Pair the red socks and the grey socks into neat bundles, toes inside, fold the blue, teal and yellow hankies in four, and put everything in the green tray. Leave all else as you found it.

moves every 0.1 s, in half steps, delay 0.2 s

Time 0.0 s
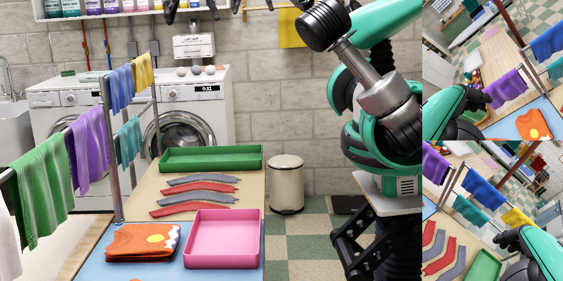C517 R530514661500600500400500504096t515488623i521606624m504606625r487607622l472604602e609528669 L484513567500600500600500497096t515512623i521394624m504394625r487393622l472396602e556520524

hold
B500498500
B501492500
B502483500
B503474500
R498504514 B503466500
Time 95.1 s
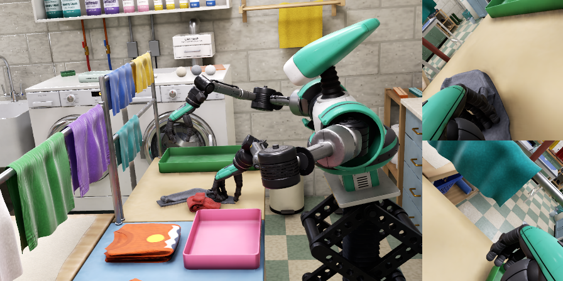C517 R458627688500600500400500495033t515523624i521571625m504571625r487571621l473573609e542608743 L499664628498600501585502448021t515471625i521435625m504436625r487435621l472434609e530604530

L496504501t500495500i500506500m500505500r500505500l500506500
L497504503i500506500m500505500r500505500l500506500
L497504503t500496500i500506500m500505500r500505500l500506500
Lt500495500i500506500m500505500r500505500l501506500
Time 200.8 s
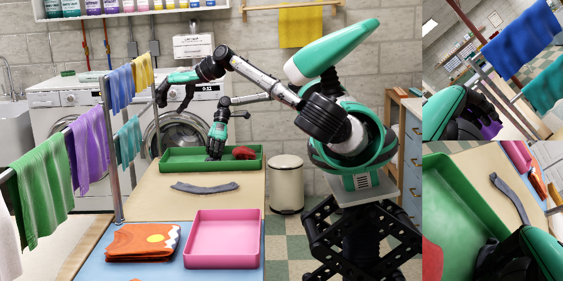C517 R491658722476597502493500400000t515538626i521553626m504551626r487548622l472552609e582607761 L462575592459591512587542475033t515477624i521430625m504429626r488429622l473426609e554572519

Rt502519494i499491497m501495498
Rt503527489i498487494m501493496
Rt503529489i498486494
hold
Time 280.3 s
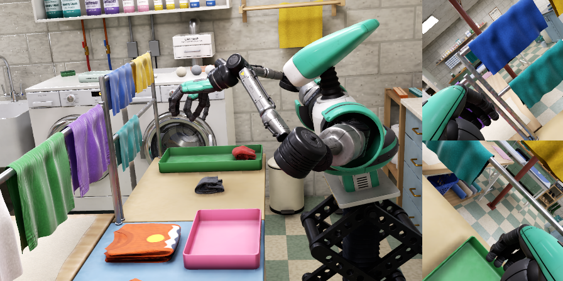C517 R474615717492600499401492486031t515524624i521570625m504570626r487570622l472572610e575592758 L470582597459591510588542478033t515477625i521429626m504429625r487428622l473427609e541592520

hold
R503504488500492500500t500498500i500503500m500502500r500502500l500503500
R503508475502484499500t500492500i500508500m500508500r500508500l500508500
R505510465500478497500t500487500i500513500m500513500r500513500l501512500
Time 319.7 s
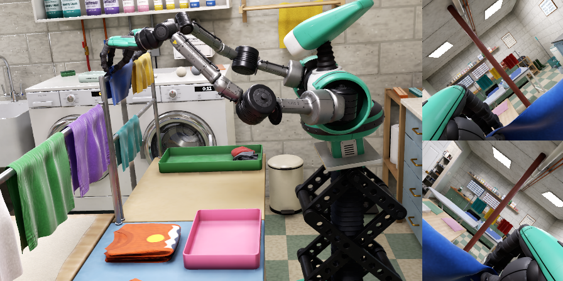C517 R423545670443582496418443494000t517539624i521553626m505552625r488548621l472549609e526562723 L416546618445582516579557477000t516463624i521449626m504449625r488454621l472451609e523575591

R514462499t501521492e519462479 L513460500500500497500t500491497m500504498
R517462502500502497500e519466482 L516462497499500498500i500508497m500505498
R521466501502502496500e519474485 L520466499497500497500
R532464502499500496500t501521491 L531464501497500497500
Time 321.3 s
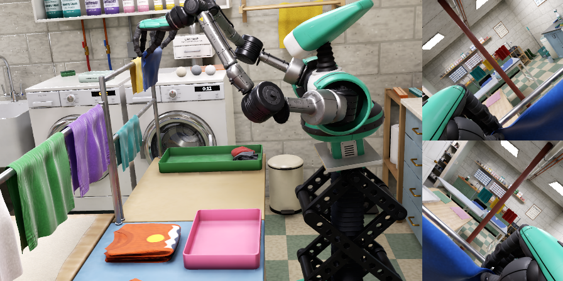C517 R449542675453588497412453495000t517538624i522552626m503552625r488548620l472549609e529558743 L442543623454588512585547476000t516462624i519449626m504451626r488455620l472451609e528579580

R505566509501500494500 L503564510
R502566509 L502564509500500497500t502479492
R502564509 L502566509499500496500t501485495i502511496m501505497r500499501
R505564509500500497500i497486494e501530530 L503566507t500491497i502508497m501504498
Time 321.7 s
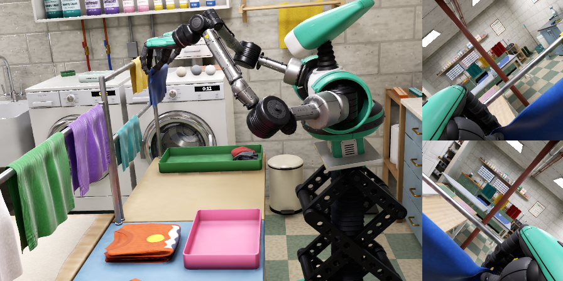C517 R451556677455589497411455494000t517538624i523552626m504552625r488548620l472549609e528565750 L445556625456589512585546475000t515462624i518448626m503451626r488455620l472451609e530588575

R505566509e500526526 L503564507500500497500
R503568507500500497500e502528524 L503566507e507522489
R502568506500498497500 L501568507500502497500e514540489
R502566506 L502568506e517536486
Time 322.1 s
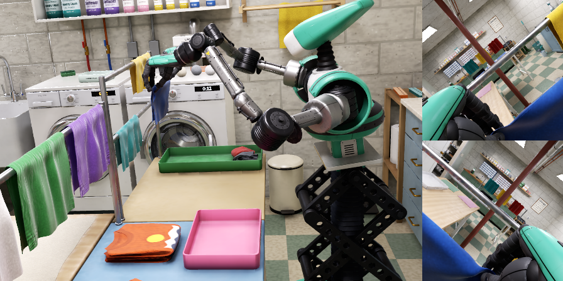C517 R451570679456590497410456494000t516538624i520552626m504551625r488548620l472549609e528571755 L445570627458590512586544476000t517463624i521448626m504450626r488454621l472451609e533595572

R504566505500500497500 L502566506e518534488
R502566506 L502564506499500498500e518530488
R502562506 L501562507e517528489
R502564506 L499564506e518526488
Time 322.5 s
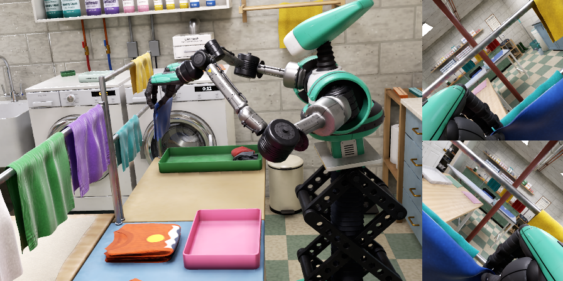C517 R452584680458591497410458494000t516538624i520552626m504551625r488548620l472549609e528577759 L445584628459590512587543475000t517463624i521448626m504450626r488454621l472451609e536602569

R502562506 L501564504
R501558504 L501558504
R499558506 L499558506
R500556503 L498556504
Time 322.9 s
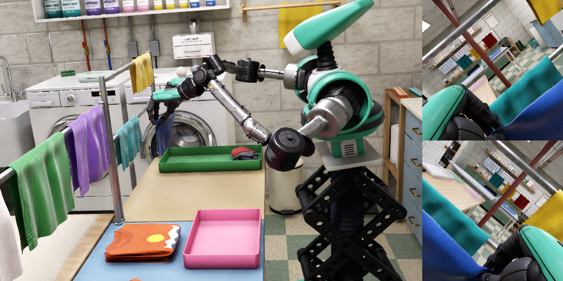C517 R452597682458591497410458494000t515538624i520552626m504551625r488548620l472549609e529583762 L446597630459590512587543474000t517463624i521448626m504450626r488454621l472451609e540608567

R498556504 L498556504
R497552505 L498554504
R498552504 L497550505
R498550504 L495548504
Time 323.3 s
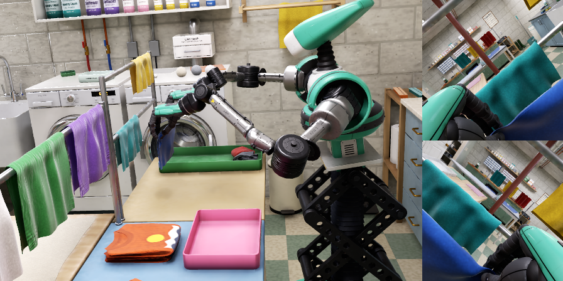C517 R451609682458591497410458494000t515538624i520552626m504551625r488548620l472549609e529589763 L445609630459590512587543474000t517463624i521448626m504450626r488454621l472451609e543612566

R498546504e503516503 L495546504
R497544503e503512503 L497544503
R497540503 L497542503
R497538503 L497540503
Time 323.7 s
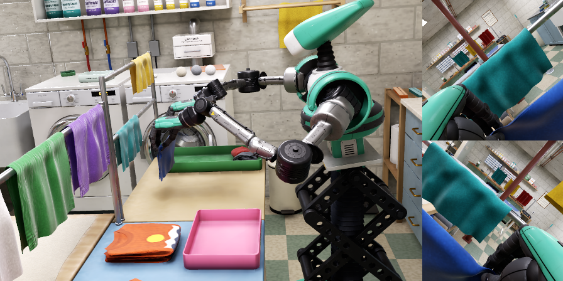C517 R451619683458591498410458494000t515538624i520552626m504551625r488548620l472549609e530593764 L444619631459591512587542474000t517463624i521448626m504450626r488454621l472451609e545616566

R497536503 L497536503
R497532503 L497534503
R498530501 L497528503
R498518501 L498518501
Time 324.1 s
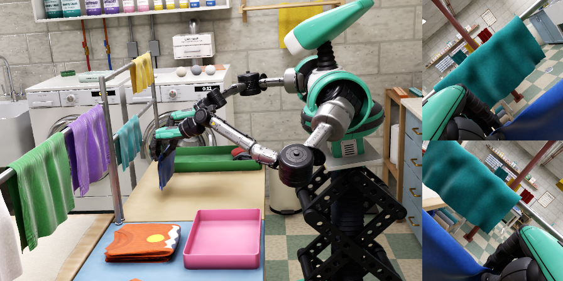C517 R450627684458591498410458494000t515538624i520552626m504551625r488548620l472549609e530597764 L443627632459591512587542474000t517463624i521448626m504450626r488454621l472451609e547619567

L500506500500498500500
hold
hold
hold
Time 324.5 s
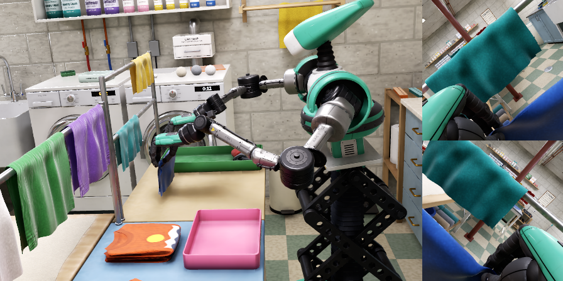C517 R449630684458591498410458494000t515538624i520552626m504551625r488548620l472549609e530598764 L443630632459591511587542475000t517463624i521448626m504450626r488454621l472451609e547620567

L500498500
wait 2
R503504500 L503504500
R504512499 L504512499
R509520498499500498500 L507520499
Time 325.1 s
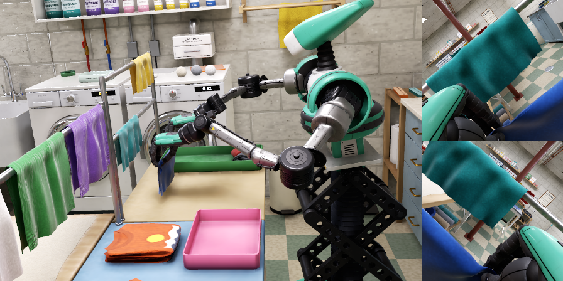C517 R450630684458591498410458494000t515538624i520552626m504551625r488548620l472549609e530598764 L443630632459591511587542475000t517463624i521448626m504450626r488454621l472451609e547620567

R512522498 L510524500
R513524500 L513524500
R514526499e504508505 L514526499e516500487
R517528499e504508505 L517528496
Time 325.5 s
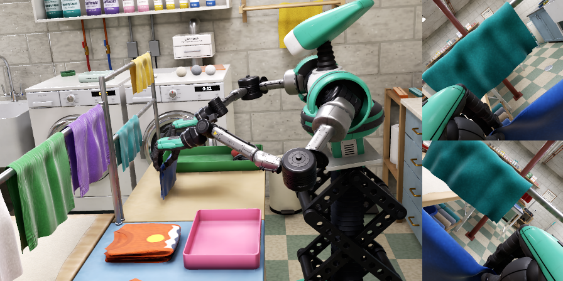C517 R452635684458591497409458494000t515538624i520552626m504551625r488548620l472549609e531600765 L445635632459591511587542475000t517463624i521448626m504450626r488454621l472451609e549621566

R522526498500500503500e504510505 L520526497501500502500
R526526497 L526526497
R529526497500500503500 L529526497501500502500
R532526495 L530526496503500503500
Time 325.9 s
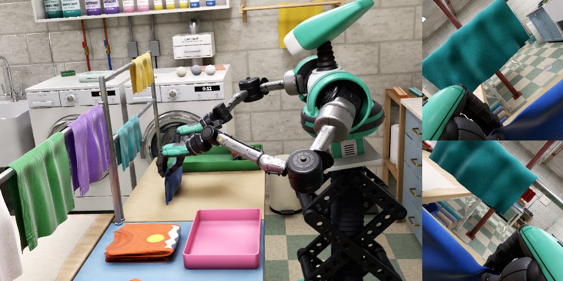C517 R456641683457590497410457494000t515538624i520552626m504551625r488548620l472549609e532602766 L449641631458590512587543475000t517463624i521448626m504450626r488454621l472451609e553622563

R535526495500500503500 L533526497
R535526495500500503500 L535526495501500504500
R536528497501500504500 L535528495
R534528498501500504500 L535528495501500504500
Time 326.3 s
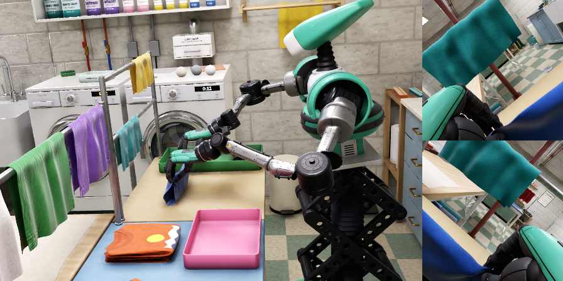C517 R462646682455589497411455494000t515538624i520552626m504551625r488548620l472549609e533606767 L456646631456589513586545476000t517463624i521448626m504450626r488454621l472451609e560623560

R536528497500500503500e507514502 L533526497
R536526497498500504500e507512502 L534526498501500504500
R535524495 L535526495
R533524497501500504500 L535526495501500504500
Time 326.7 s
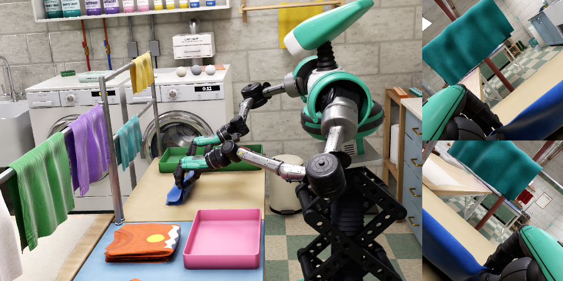C517 R469652682453588497412452494000t515538624i520552626m504551625r488548620l472549609e535609768 L463652630454588513584548476000t517463624i521448626m504450626r488454621l472451609e566623558

R533524497501500504500 L533524497
R533522497 L533522497501500504500
R533520497500500503500 L532520495501500504500
R532518498499500506500 L532520498503500503500
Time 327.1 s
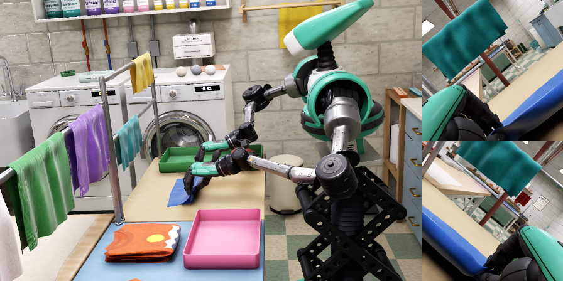C517 R476657681450587497414450494000t515538624i520552626m504551625r488548620l472549609e537613768 L470657629451586514583551476000t517463624i521448626m504450626r488454621l472451609e573623555

R532516498e504512499 L530516496503500503500
R529514497500500503500e502508499 L527514496501500504500
R527510496500500503500e502508496 L527512496
R525510496500500503500 L524508498500500503500
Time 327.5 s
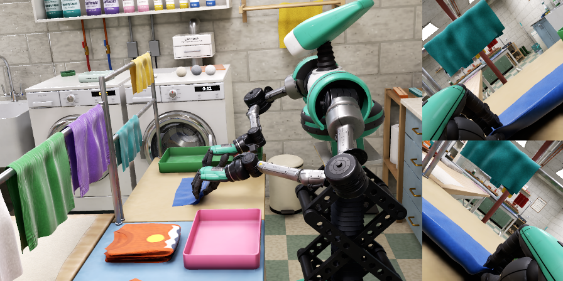C517 R482660681448585496415447494000t515538624i520552626m504551625r488548620l472549609e538616768 L476661628449585515581553477000t517463624i521448626m504450626r488454621l472451609e579623554

R523508497500500503500 L522506498
R516504497 L516506497501500502500
R507500499
hold
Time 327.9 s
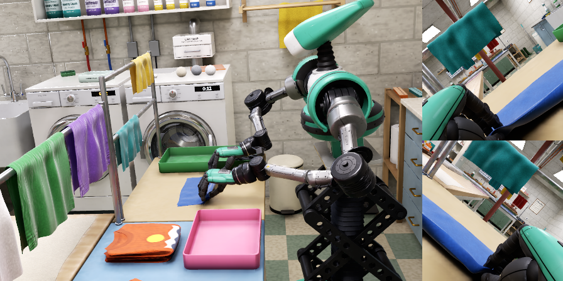C517 R487662680446584496416446494000t515538624i520552626m504551625r488548620l472549609e539618768 L480662628448584515581555477000t517463624i521449626m504450626r488454621l472451609e582622553

hold
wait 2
Ri500487494m501494497 Lr500499500
Rt501513495i501494497m501500499r500506501l499505501 L500498500t499496498i499502499m500498499r499493501l499495501
Rt500498499i501508500m500510500r500513501l499514501 Lt499505500i500491501m500489500r499486501l499487501
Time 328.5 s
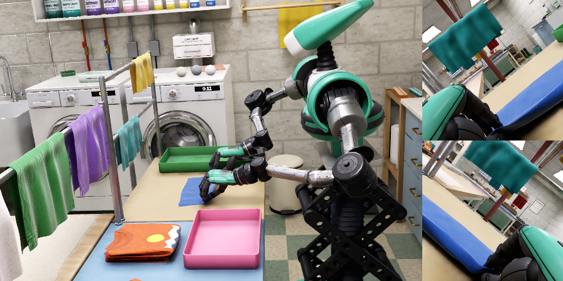C517 R487662680446584496416446494000t516538624i520553626m504551625r488548620l472549609e539618768 L480662628448584515580555477000t517463624i521449626m504450626r488454621l472451609e583622553

Rt499488500i500516500m500514499r500515501l499517500 Lt499511501i500485500m500488499r500483501l500479500
Rt499485501i500514500m500514500r500510500l501515499 Lt499512501i500483500m500486500r501489500l501485499
Rt499490501m500508501r500508500l502507499 Lt499507500i500491499r501491500l501493499
Rt500492501i500502500r500505500l501504500 Ll501498499
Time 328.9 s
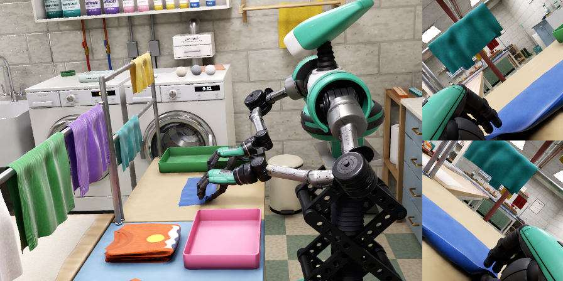C517 R487662680446584496416446494019t515532624i521566626m504565625r488563621l471566610e539618768 L480662628448584515580555477021t515471625i521435626m504437625r487437622l472432610e583622553

Rt500492501m500499500
Rt500491501m500499499l500501500
L502498499t500502501
R503500500t499491502
R508500501t499490502 L506498498
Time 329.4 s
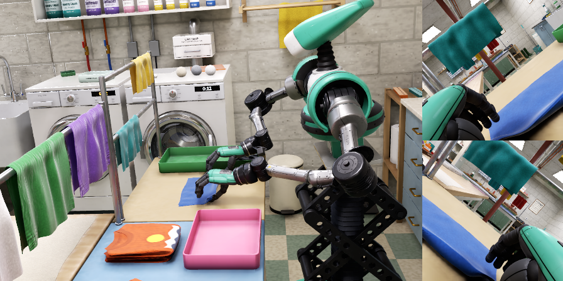C517 R487661680446584496416446494023t515530623i521568626m504567625r488568621l472570609e539618768 L480662628448584515580555477026t515473624i521432625m504432626r488432622l472430609e583622553

R511498501 L509496498
R517496502t499491501 L515494496
R521494501 L519488495e506472488
R527488502t500494501 L525484493t500499500e506460482
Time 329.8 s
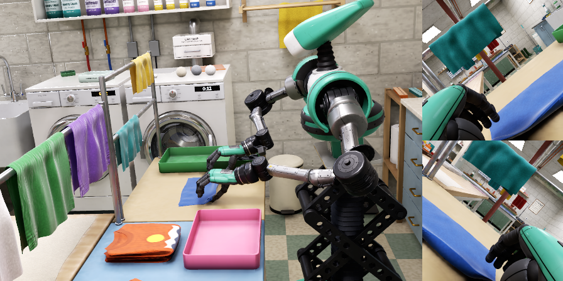C517 R488661680446584496416446494027t515526624i521568626m504567625r488568621l472570609e539618768 L482661628448584515581555477028t515475625i521432625m504432626r488432622l472430609e584620552

R525480503502498499500 L525480493e503452482
R514470502502492496500t501503500 L516474497498508494500e492442481
R502462499502486490500t501506499 L506468501497516490500e481430482
R494458499502480486500t500506499 L500466503494522487500
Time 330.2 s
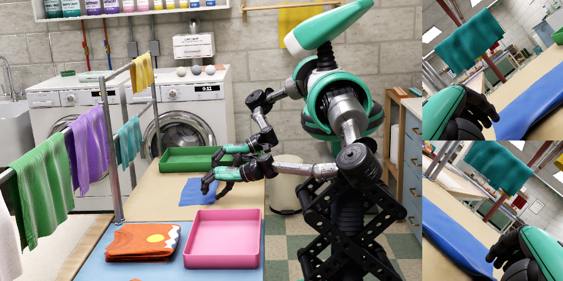C517 R493657680447584496416446493034t514519625i521568626m504567625r488568621l472570609e540616770 L487658626448584516581554476027t515474625i521432625m504432626r488432622l472430609e584610548

R490454500502474483500 L498464504492524483500
R488452502503470482500t500502500e514440540 L498462504492528483500
R490454503505468483500e516438536 L498464504492530486500
R487458506503468485500e519444533 L497468503491532489500
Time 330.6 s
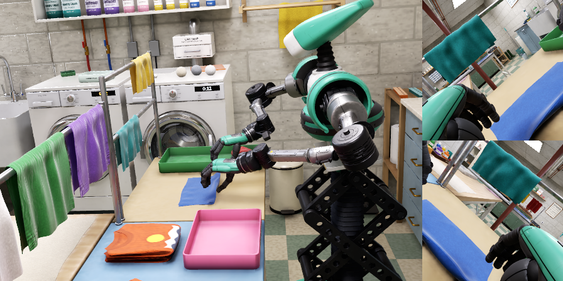C517 R492649680457590490413456479028t515525624i521568626m504567625r488568621l472570609e541607777 L487651627460590519581545462027t515474625i521432625m504432626r488432622l472430609e580597546

R482464507503466485500 L497472505491534489500
R476468509504466486500 L493474508490534490500
R474468513506466488500 L493476511488534492500
R476474514505468491500 L494480512488534494500
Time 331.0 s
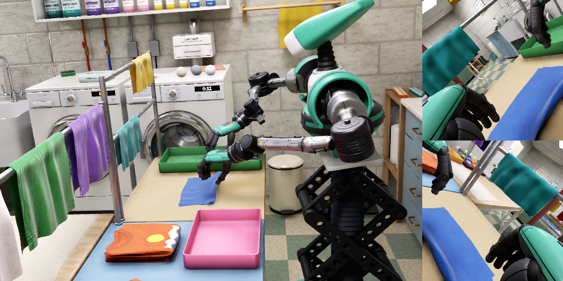C517 R490641681470594485416466457027t515526624i521568626m504567625r488568621l472570609e545596783 L486645628471594520573535442027t515474625i521432625m504432626r488432622l472430609e578597546

R476478514504470492500 L494484512489532496500
R477486513503474495500 L495488509490528498500
R480490511502478496500 L495492507492522499500
R488496507503486497500 L497496505496514501500
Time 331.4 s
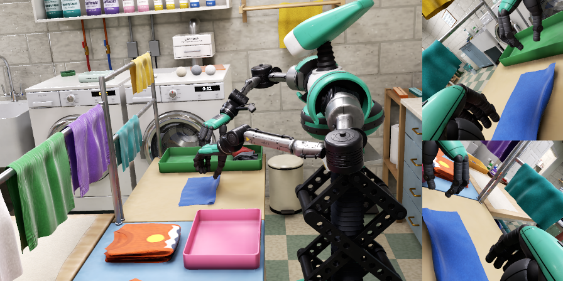C517 R485636683480597483426474438027t515526624i521568626m504567625r488568621l472570609e547590785 L485641630479596518559527424027t515474625i521432625m504432626r488432622l472430609e572606549

hold
hold
hold
hold
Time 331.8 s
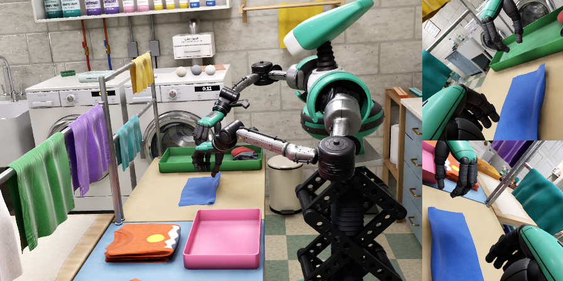C517 R483636685483597483432476431027t515526624i521568626m504567625r488568621l472570609e547589785 L484640631481597517552525418027t515474625i521432625m504432626r488432622l472430609e570609550

R487502493502492499500t500497500i500502500m500503501r500503500l500503500 L501502504497506500500t500502500i500498500m500498500r500498500l500498500
R472506487503484497500t500495500i500504500m500505501r500505500l500505500e478488482 L502502509493512501500t500505500i500496500m500495500r500495500l500495500
R459508484505478496500 L502504512491516502500i500496500
R455510482506476495500 L501506514491518502500
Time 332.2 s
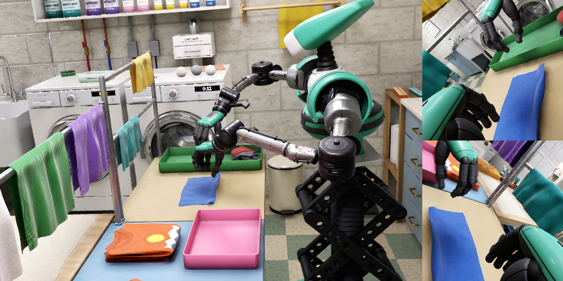C517 R481636683485597484435478427032t515523625i521570626m504570626r488571621l472573609e544588783 L485641631481597516549523416031t515476625i521430625m504430626r488430622l472428609e569610551

R454512478507474497500 L502510519490522500500
R453516474507472497500 L503512523490524500500
R456520471507470497500 L503516526490524500500
R458522467507470497500 L503516529490524500500
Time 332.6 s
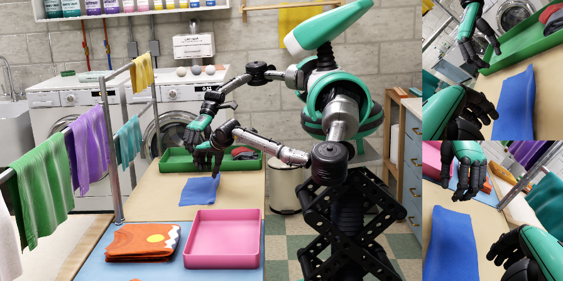C517 R473639679490599486447483417036t515521625i521572626m504572626r488573621l472575609e536588774 L485642634482598512538518409036t515479625i521428625m504427626r488427622l472425609e563615555

R464526465507472497500 L503520529488524502500
R470528463509472498500 L502520532490524503500
R479528461509474498500e469514433 L502522532491524502500
R486530460509476498500 L502522532491522502500
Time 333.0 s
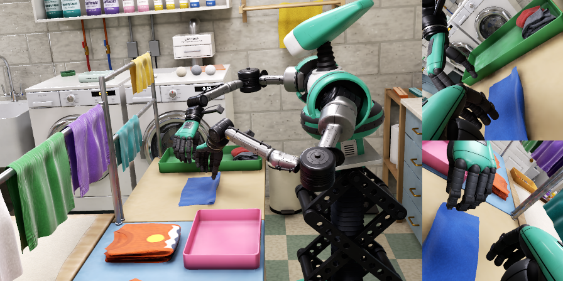C517 R465644673497599490465490407036t515521625i521572626m504572626r488573621l472575609e528594761 L486647640484598507521511403036t515479625i521428625m504427626r488427622l472425609e557620560

R492530461507480499500 L502524532491520502500
R497532461506482501500 L502526534493520501500
R498530463506484501500 L498526532494518502500
R501532466506486501500 L499528531494516502500
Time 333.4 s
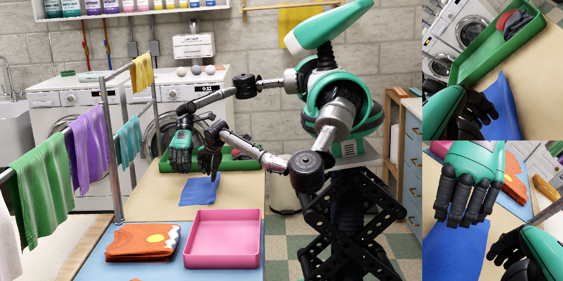C517 R462650664500600496481496402036t515521625i521572626m504572626r488573621l472575609e523597748 L486652646484599504505505400036t515479625i521428625m504427626r488427622l472425609e551623566

R501530469506488501500 L498526527494514502500
R502524473503492500500 L500520523497512503500
R502514483503496500500 L501512514
hold
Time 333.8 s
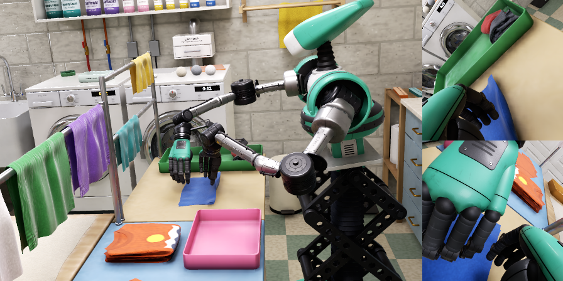C517 R462657658500600499491499400036t515521625i521572626m504572626r488573621l472575609e522600738 L485657652483599501494500400036t515479625i521428625m504427626r488427622l472425609e547626571

L501500502500500500500
hold
hold
R501502502 L497500500499500498500
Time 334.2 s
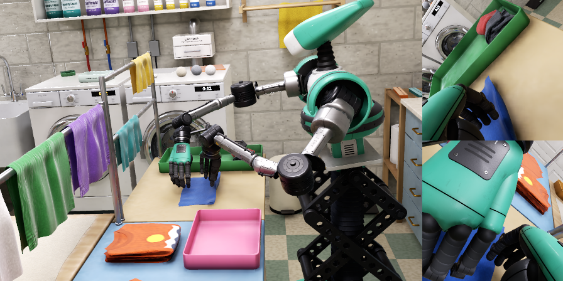C517 R463658656500600500492500400036t515521625i521572626m504572626r488573621l472575609e522600737 L485658654482598502492500400036t515479625i521428625m504427626r488427622l472425609e547626572

R503504500 L496504501500500497500
R504506499 L496506501499500496500
R504508499 L496508501501500494500
R503510500 L496508501499500496500
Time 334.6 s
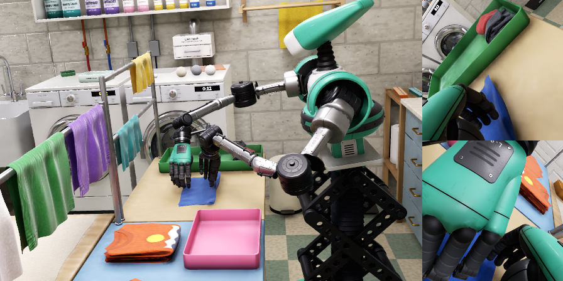C517 R463659656500600500492500400036t515521625i521572626m504572626r488573621l472575609e522600738 L485659654485599501492500400036t515479625i521428625m504427626r488427622l472425609e546626573

R503510500 L497510500499500496500
R503508500 L497510500
R503510500 L499510498
R500510500 L500510500
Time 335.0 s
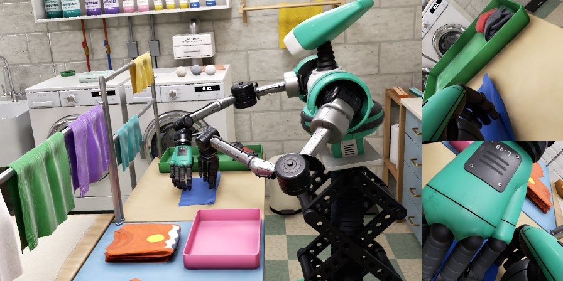C517 R463661656500600500492500400036t515521625i521572626m504572626r488573621l472575609e522601738 L484661654487599501492500400036t515479625i521428625m504427626r488427622l472425609e545627574

R500508500 L500510500
R500506500 L501508502
R500506500 L500506500
hold
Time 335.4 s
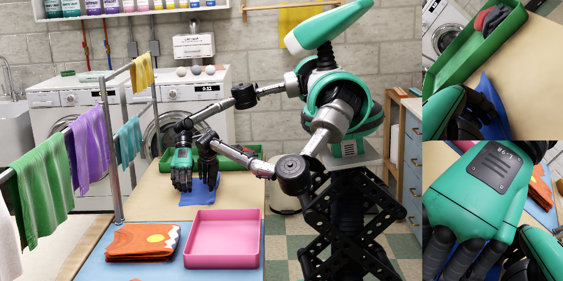C517 R463663656500600500492500400036t515521625i521572626m504572626r488573621l472575609e522603738 L484664654487599501492500400036t515479625i521428625m504427626r488427622l472425609e545627574

hold
Rm500501500
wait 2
R502502499m500501500 L501502502
L501504502
R500504500
Rm500501500 L502502499
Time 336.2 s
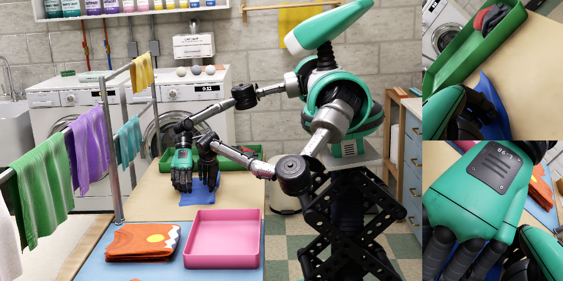C517 R464663656500600500492500400036t515521624i521572626m504572625r488573621l472575609e522603737 L484664654487599501492500400036t515479625i521428625m504427626r488427622l472425609e546628574

hold
Ri500501500
R500504500i500501499
hold
